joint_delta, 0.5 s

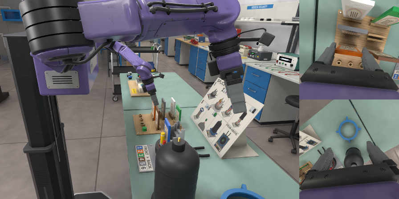R joints 143 71 45 104 63 95 19, 532 -416 395, 32 -12 -94, -35 -94 0, 94. L joints 66 70 84 125 26 75 48, 436 256 116, 33 2 -95, 4 -100 0, 71. Torso joints 840. Base. Camera 250 -860 583, 13 92 -38, 99 -13 2

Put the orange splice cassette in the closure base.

R501501500501499500500500 L558531520549543561456490 B500500500
